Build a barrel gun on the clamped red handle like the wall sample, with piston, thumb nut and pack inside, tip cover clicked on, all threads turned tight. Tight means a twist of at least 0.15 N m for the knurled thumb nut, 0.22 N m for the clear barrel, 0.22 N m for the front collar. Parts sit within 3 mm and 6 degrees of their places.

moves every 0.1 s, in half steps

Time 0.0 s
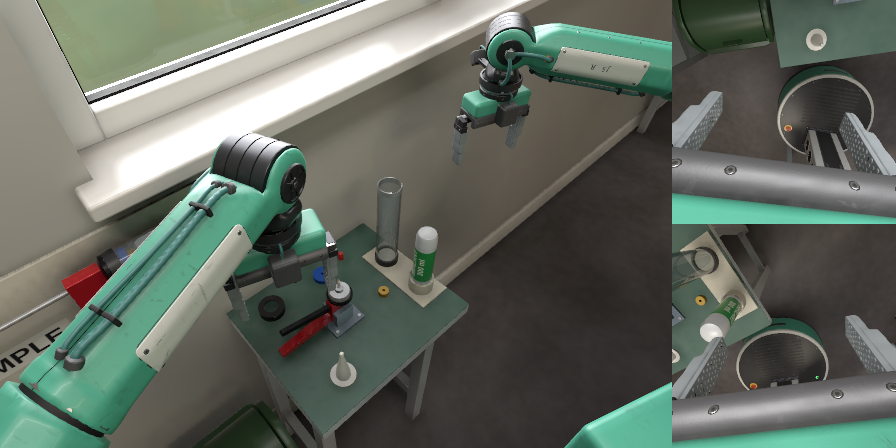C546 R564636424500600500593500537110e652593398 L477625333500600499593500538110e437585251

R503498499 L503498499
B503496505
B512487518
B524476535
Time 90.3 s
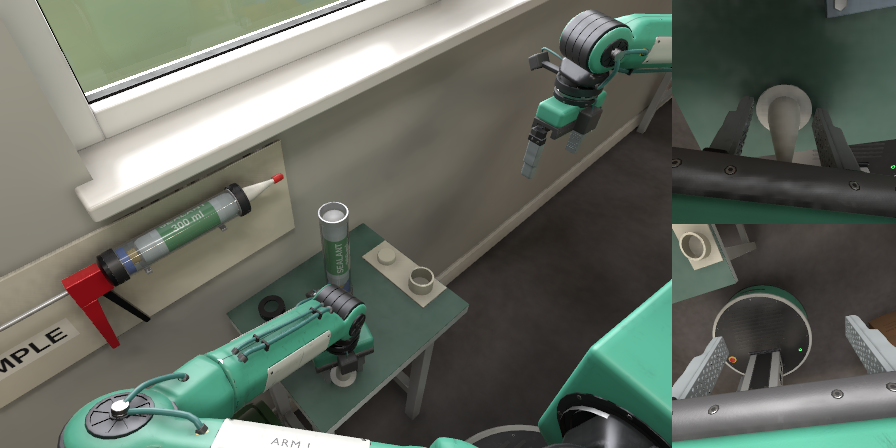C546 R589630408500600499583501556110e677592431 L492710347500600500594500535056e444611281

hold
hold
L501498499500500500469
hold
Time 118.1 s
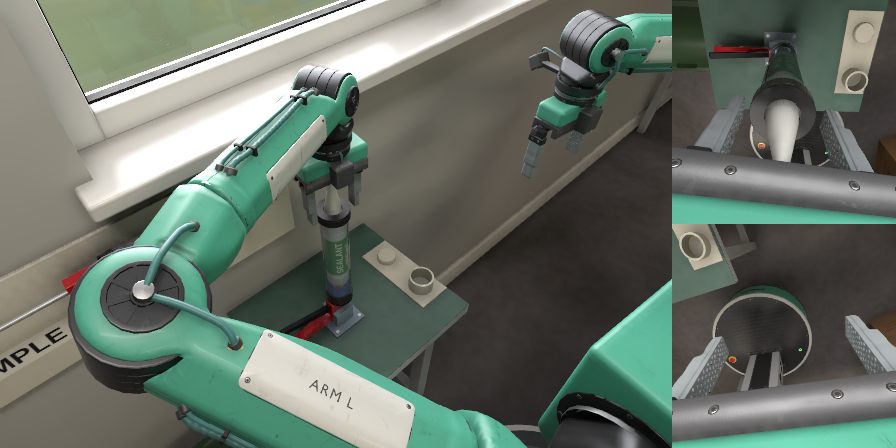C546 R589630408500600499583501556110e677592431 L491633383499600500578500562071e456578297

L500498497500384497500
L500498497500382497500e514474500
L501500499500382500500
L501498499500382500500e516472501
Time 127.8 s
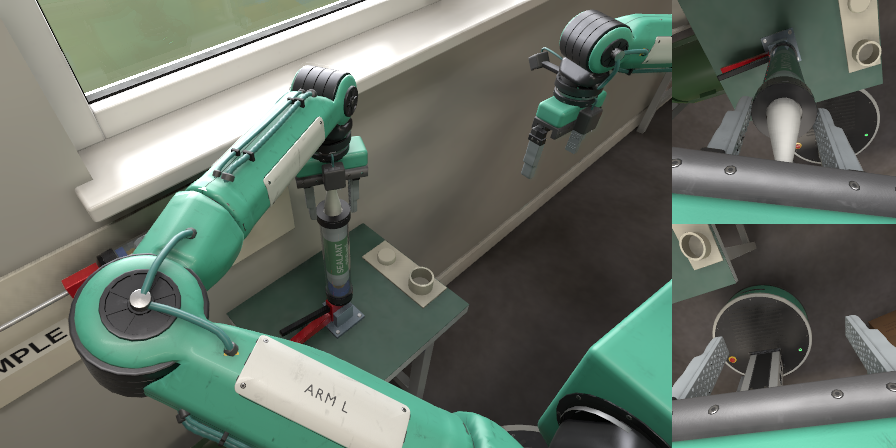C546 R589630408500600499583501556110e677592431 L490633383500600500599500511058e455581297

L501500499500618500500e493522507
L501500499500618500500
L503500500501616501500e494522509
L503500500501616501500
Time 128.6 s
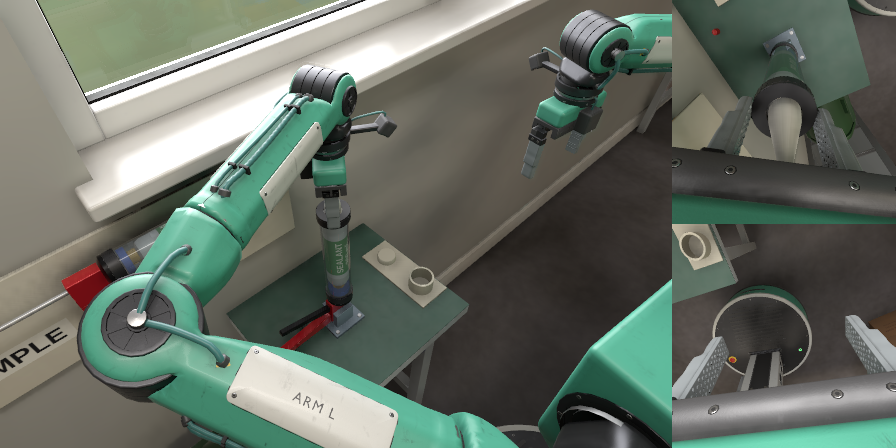C546 R589630408500600499583501556110e678592431 L490633383500600499497499400058e453590300

L503500497503618500500
L501500499500612500500e497516506
L501500499500576500500
hold
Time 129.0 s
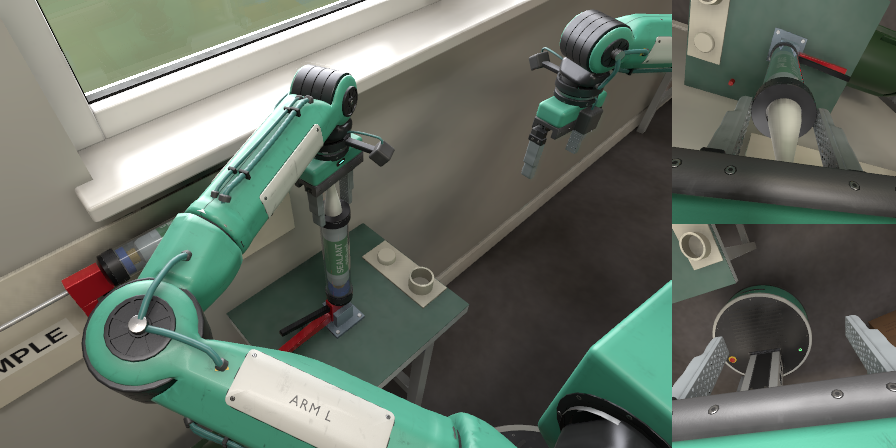C546 R589630408500600499583501556110e678592431 L490633383500600499433500426058e452593300

hold
hold
R500498497500500500460 L501500499500506500514
R501498499500500500460
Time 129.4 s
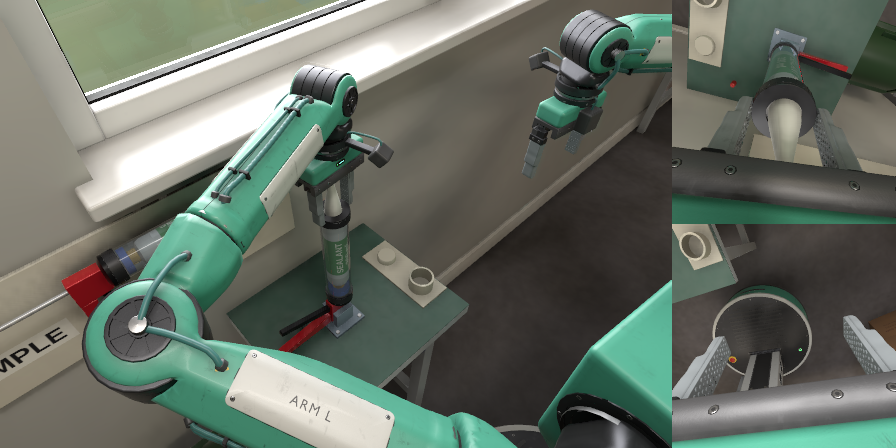C546 R589630408500600499583501556095e677592431 L490633383500600500432500427059e452593300

R501498499501500501460
R501500499501500501470
hold
hold
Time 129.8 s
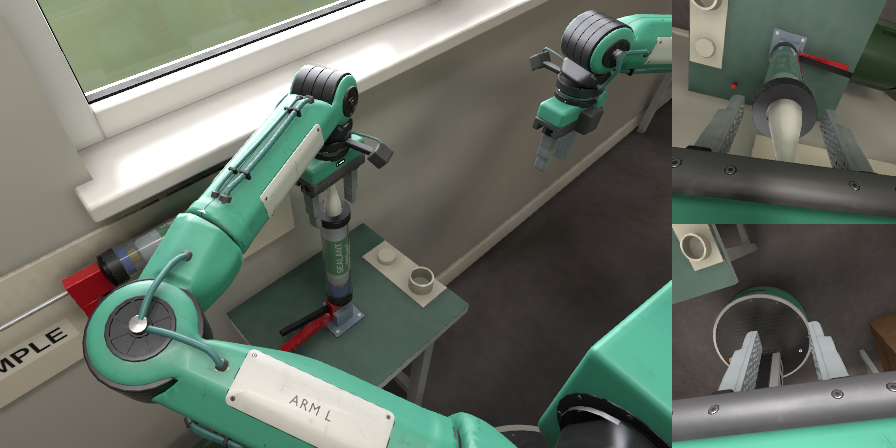C546 R589630408499600500583501556044e678592431 L491633383500600500430500429072e452593301

R487508499 L500486497
R463526503 L500464500
R439544505 L507460487501494499500
R424556507500502500500 L519480463500482500500
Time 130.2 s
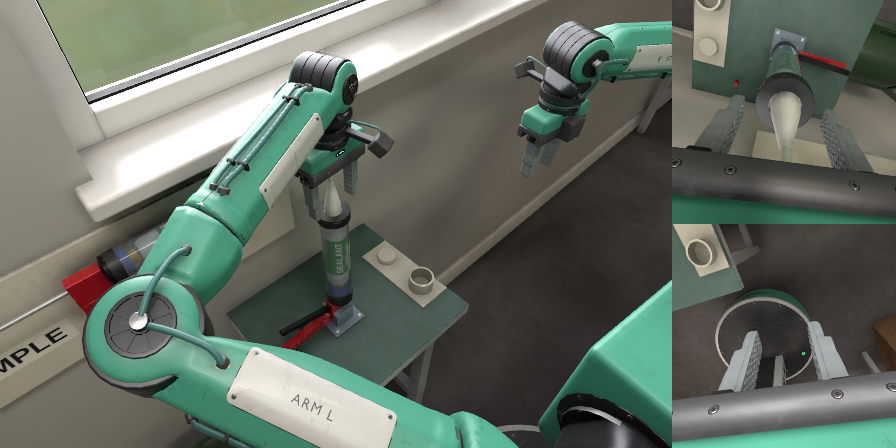C546 R582635409499600500583501556044e671593433 L491628383500600500431500428072e453591300

R415562507e417512520 L523496436500468500500
R414564506 L518502420500452500500
R414562506 L501502412500434500500e483494425
R414564509500502500500 L481502410499420499500e484496413
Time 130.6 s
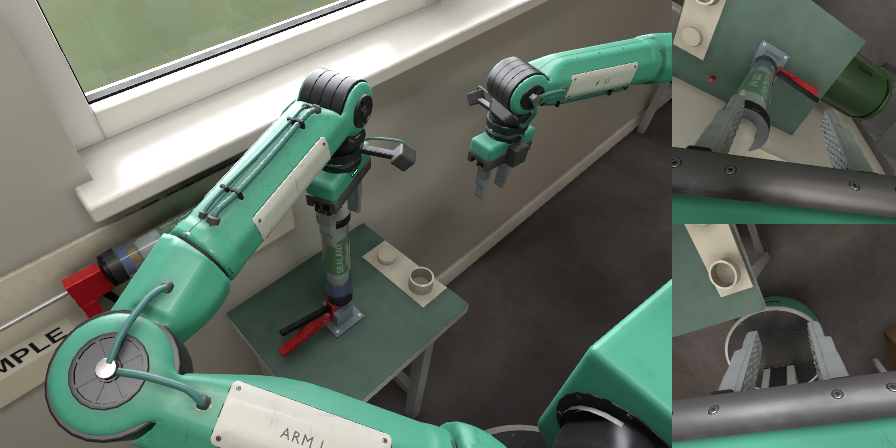C546 R564649411500600500583500555044e653597437 L494628368500600500459500409072e450590288

R415564510 L464502410499408499500e484504404
R414564509501502501500 L456504410499400499500e487514401
R414564509 L455502412500398500500e493516398
R415564510501502501500 L456502410500398500500e498520398
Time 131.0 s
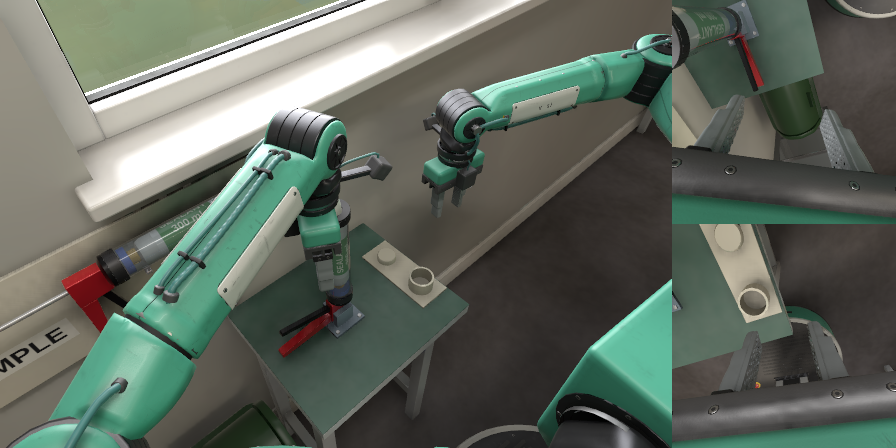C546 R545663413500600500584500554044e635603437 L486629349500600500529500404072e447592266

R415562510 L456502410499398499500e501528401
R415562510 L455502412499398499500e505534405
R414564511501502501500 L460502423499408499500e510530418
R417564511 L469502440500428500500e512522436
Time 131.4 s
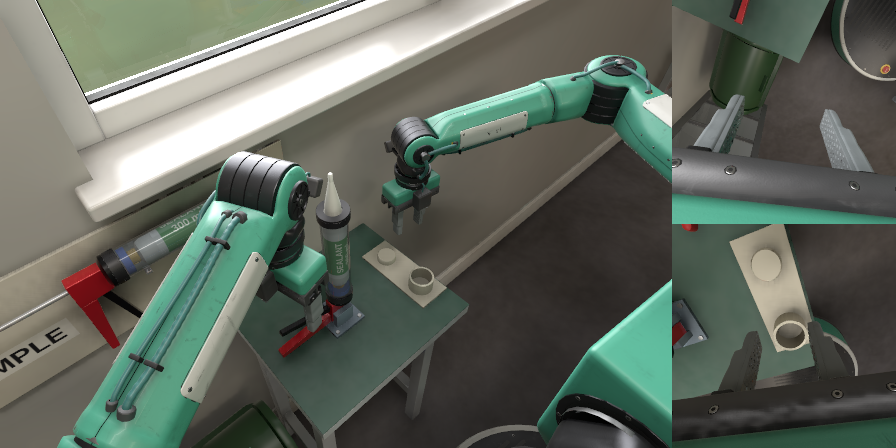C546 R526677415501600500585499553044e617610434 L476630330501600501585500448072e449598245

R417562511500502503500 L482500464499454501500e506514465
R415562513 L494498483499478501500
R415564513
R415564510501502501500
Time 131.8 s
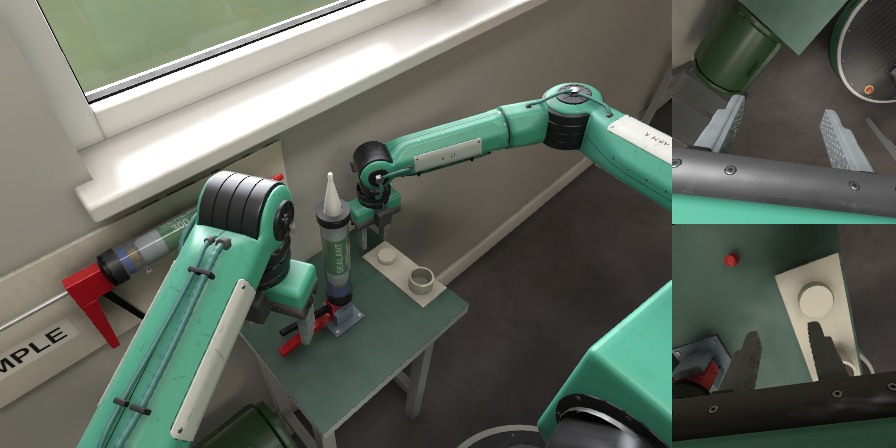C546 R508691417500600499585500552044e599620427 L474630325500600500595500468072e450600239

R425556508
R441542507
R463526506
R486510503
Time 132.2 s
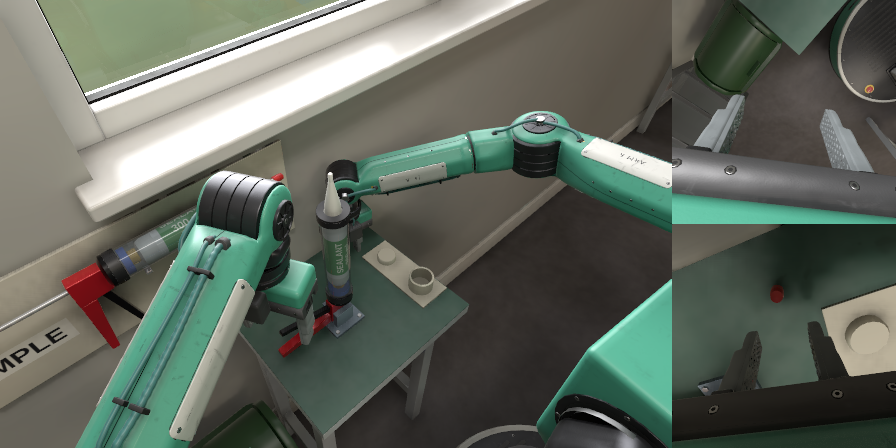C546 R495701418500600500586500551044e586627418 L473630325500600500595500468072e450600240

hold
hold
hold
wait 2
R504498501 L504498501
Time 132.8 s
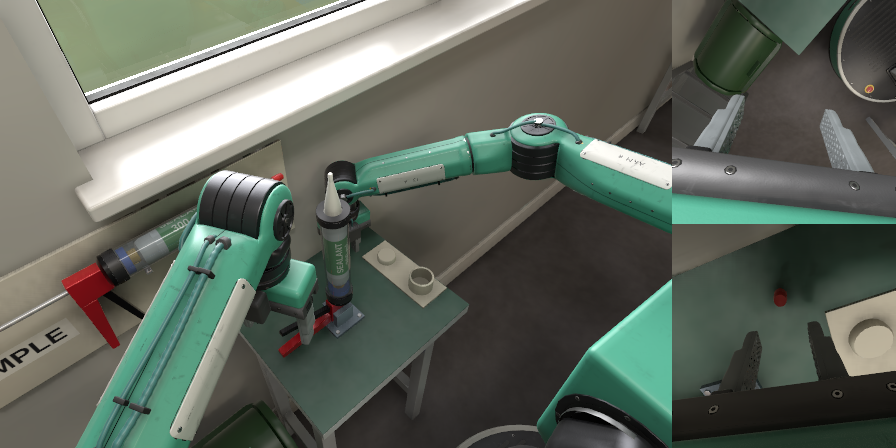C546 R494702419500600500586500551044e586627418 L474630325500600500595500467072e450600240

hold
R504498501
hold
hold
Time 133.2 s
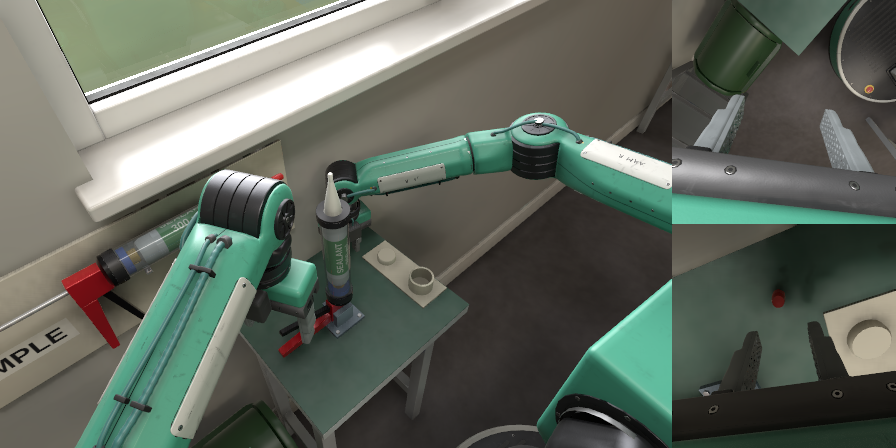C546 R495702419500600500586500551044e586627418 L474630326500600500595500467072e450600240

R493514513
R486530526
R486536526
R490528519
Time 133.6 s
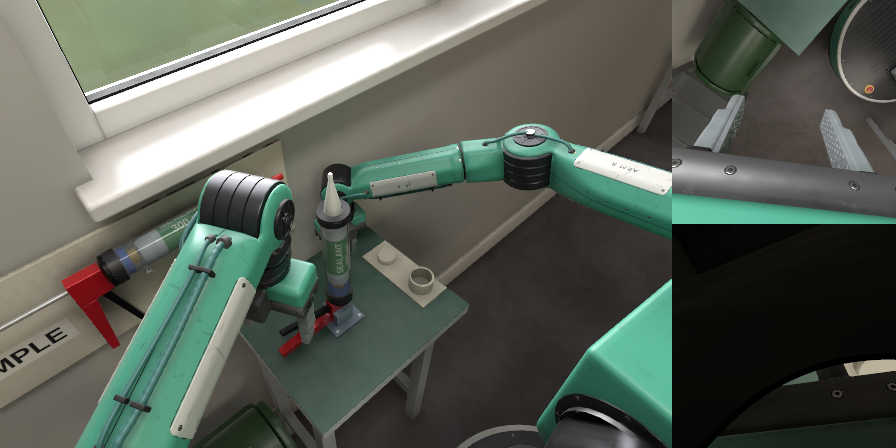C546 R492708423500600500586500551044e583631415 L474630326500600500595500467072e450600240

R496514510
hold
R503498500
hold
R503498500500500500464
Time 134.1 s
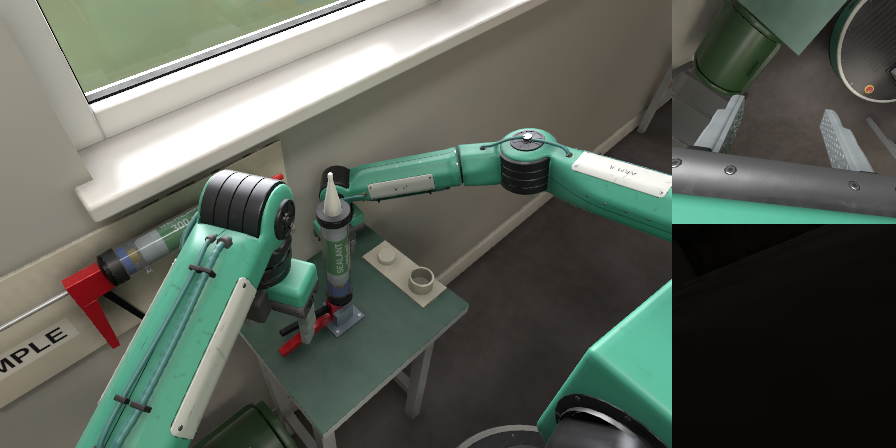C546 R491709424500600500586500551044e582632413 L474630326500600500595500467072e450600240

hold
hold
hold
R503492500
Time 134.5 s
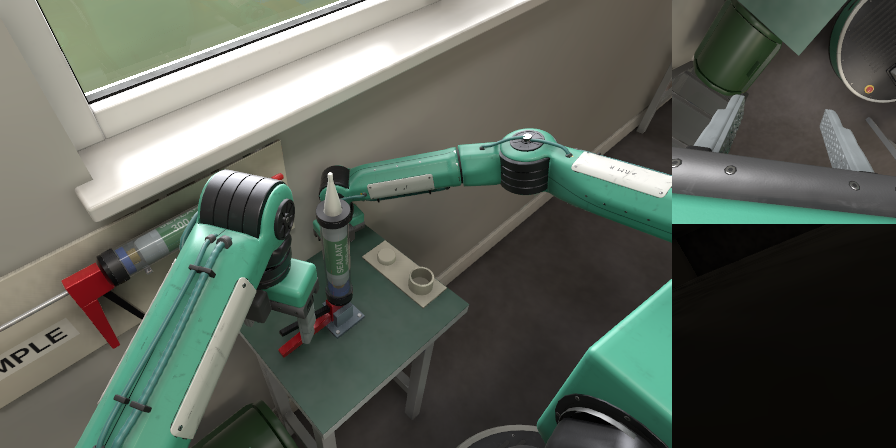C546 R491709424500600500586500551012e582632413 L474630326500600500595500467072e450600240

R503470497
R506444494
R512422481
R519410469500498500500
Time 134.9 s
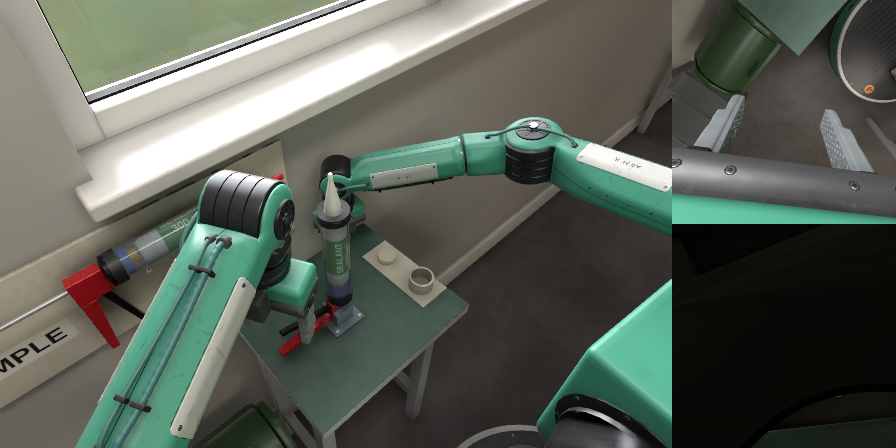C546 R492699423500600500586500551012e584626416 L474630326500600500595500467072e450600240

R523406461
R526406459500498500500
R525408460499498499500
R522408463499498499500
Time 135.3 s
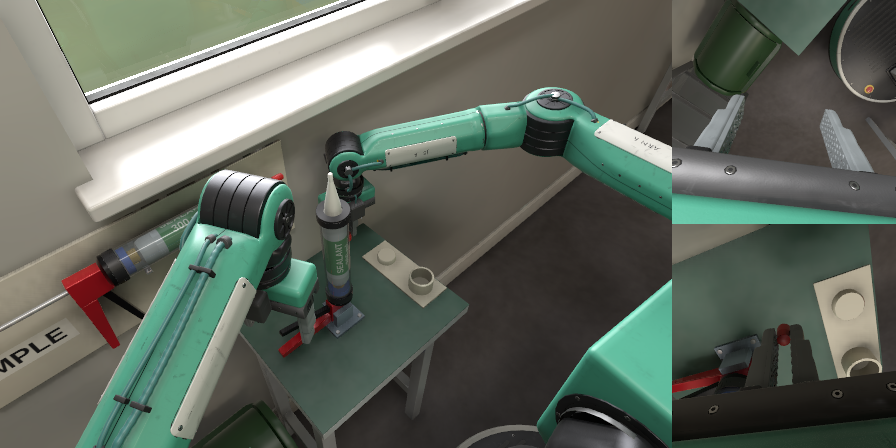C546 R497679415500600500585500553012e590615421 L474630326500600500595500467072e450600240

R515406467
R509402470499498501500
R502400474
R500400477500498500500
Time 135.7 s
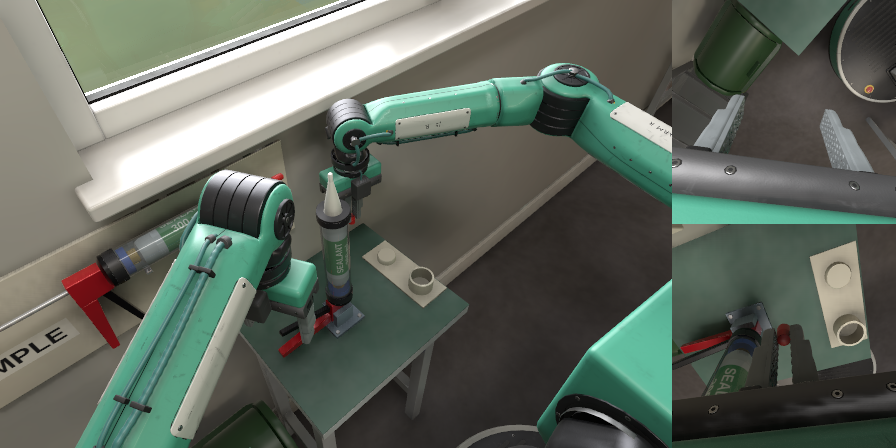C546 R499659408499600500584501554012e592604421 L474630326500600500595500467072e450600240

R497400475500496500500
R492400470500496500500
R492400468500494500500
R494402466500494500500
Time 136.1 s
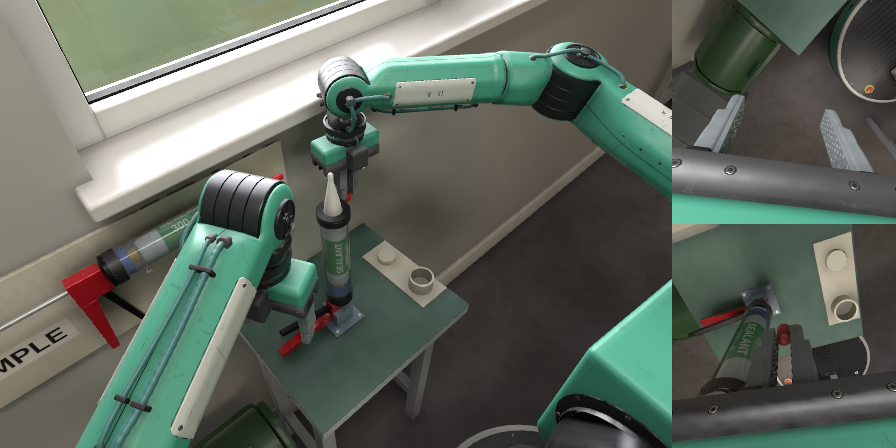C546 R497638402500600500582500557012e589593416 L474630326500600500595500467072e450600240

R492402468500494500500e477448464
R491402466500492500500e477446458
R492404462500492500500
R492408459500492500500
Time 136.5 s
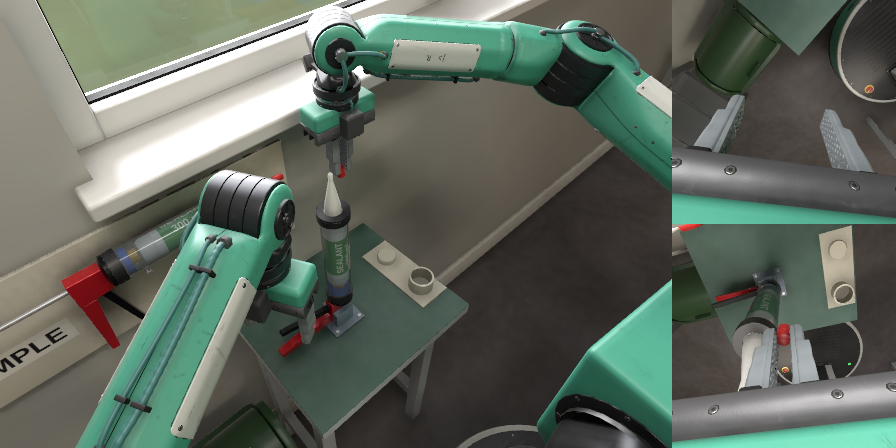C546 R495617395500600500579500561012e585582408 L474630326500600500595500467072e450600240

R491416455500494500500
R489430451500494500500e475458448
R491454458500494500500e482460455
R494474466e487476468
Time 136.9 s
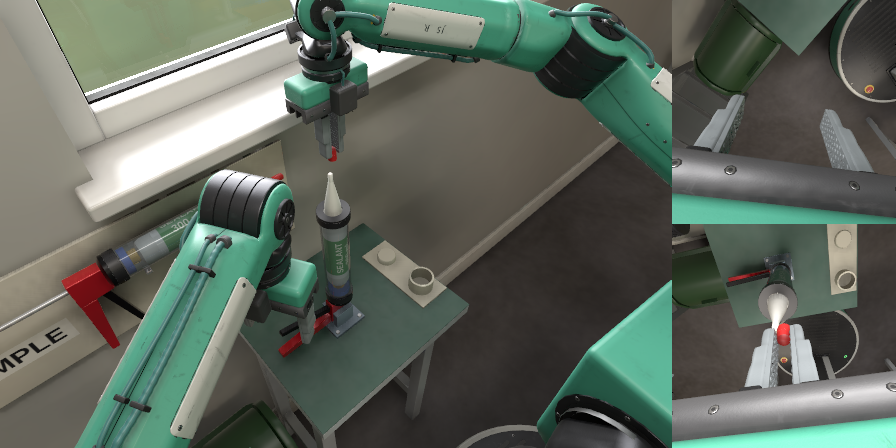C546 R492603386500600500576500565012e581573399 L474630326500600500595500467072e450600240

R498490482
hold
hold
hold
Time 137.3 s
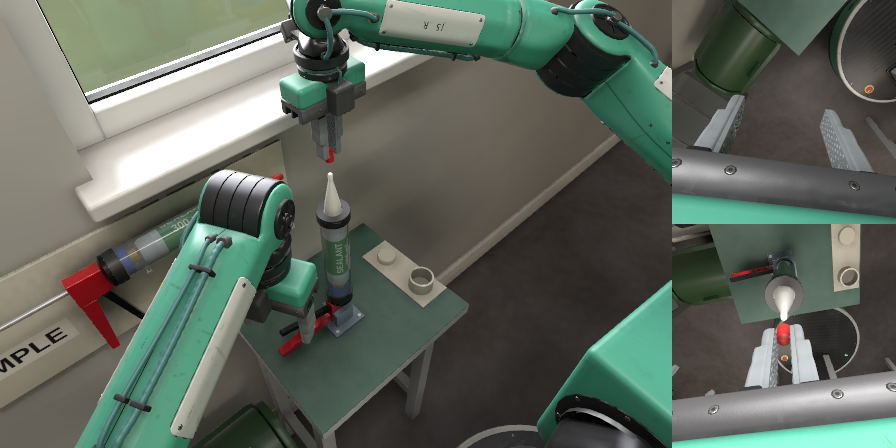C546 R491602384500600500576500565012e580572397 L474630326500600500595500467072e450600240

hold
hold
R504498499
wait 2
R504512501
R504524501
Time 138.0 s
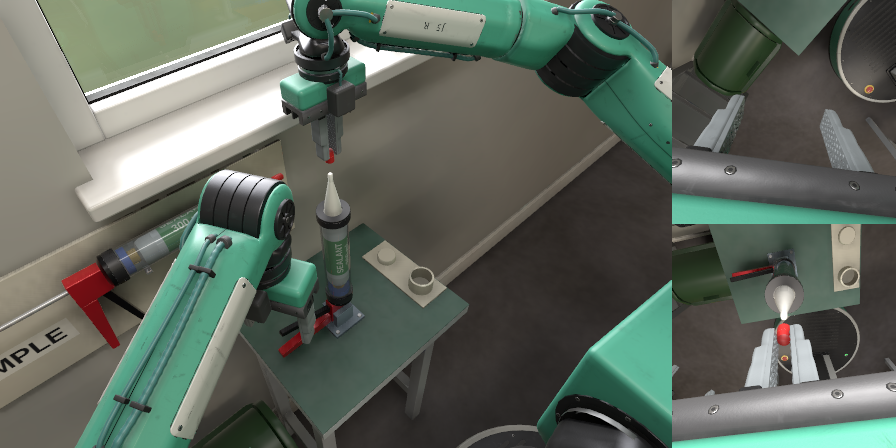C546 R491603383500600500576500565012e581572397 L474630326500600500595500467072e450600240

R503522503
R503514500
R503512497
R504512499
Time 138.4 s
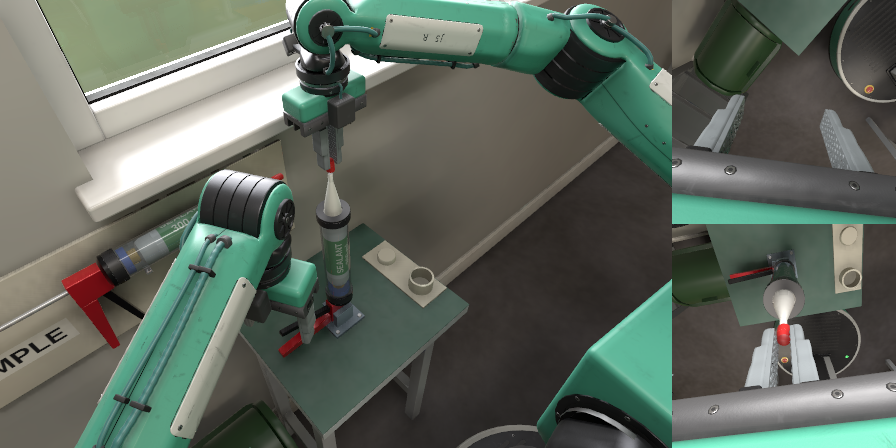C546 R491607384500600500576500565012e581574399 L474630326500600500595500467072e450600240

R503512500
R503510500
R503508500
hold
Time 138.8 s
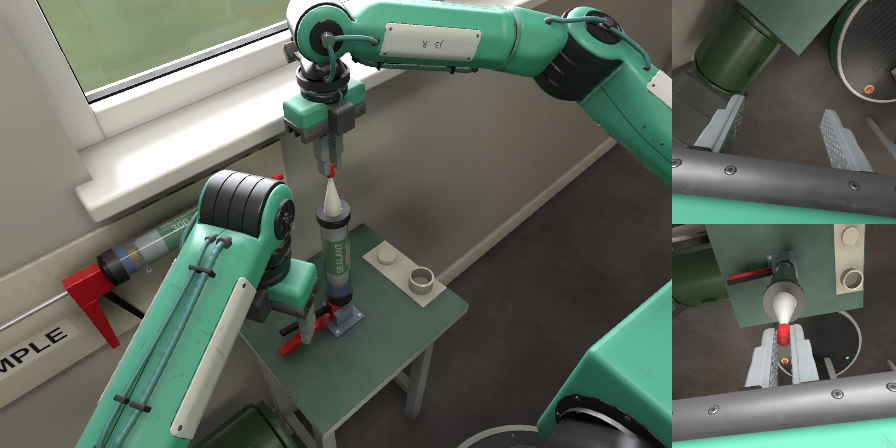C546 R491610384500600500576500565012e581575400 L474630326500600500595500467072e450600240

R504500499
hold
hold
R504508499
R504518499
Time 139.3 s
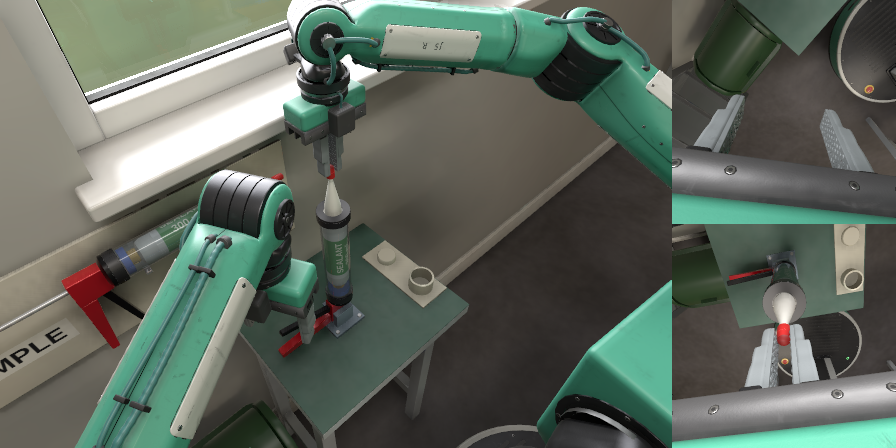C546 R491610384500600500576500565012e581575401 L474630326500600500595500467072e450600240

R504524501
R503528500
R503530500
hold
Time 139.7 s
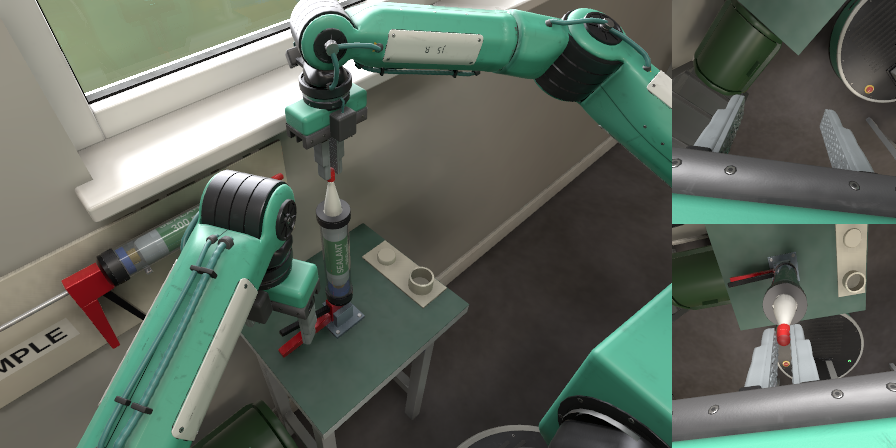C546 R491611384498600500576501565012e581576401 L474630325500600500595500467072e450600240

hold
hold
R504510499
R504496499
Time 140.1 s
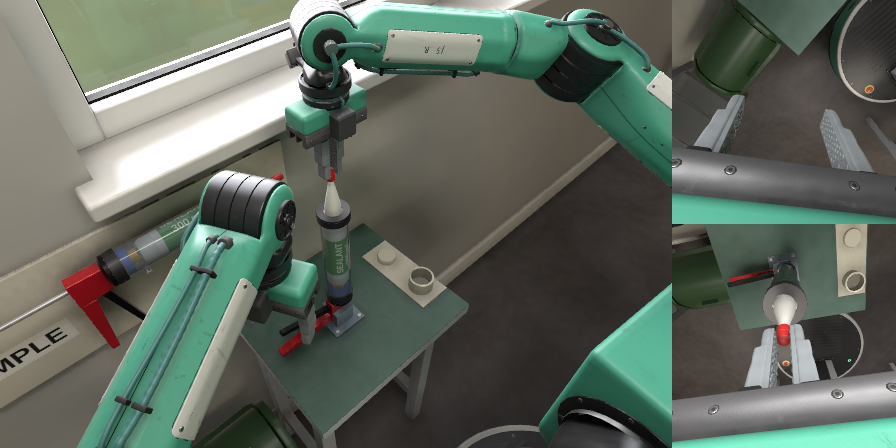C546 R491611384499600500576501565012e581576401 L474631326500600500595500467072e450600240

R504492499
hold
hold
hold
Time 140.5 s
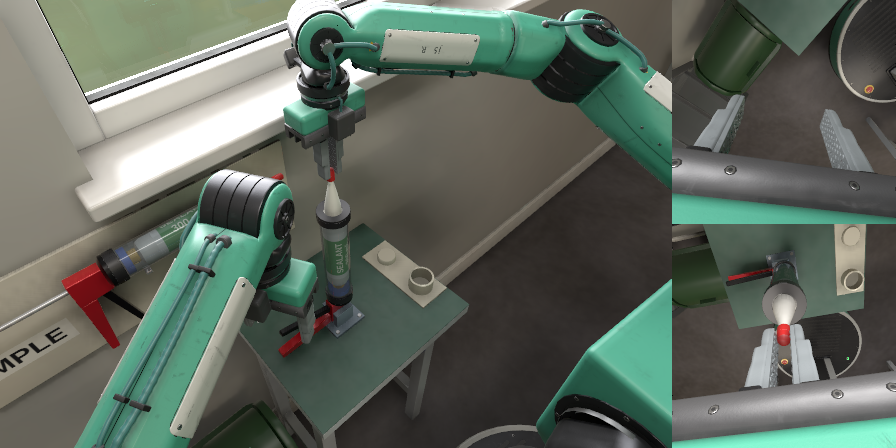C546 R491611384500600500576500565012e581576401 L474630326500600500595500467072e450600240

R506492500500500500540
R506492500500500500540
R504496499500500500533
hold
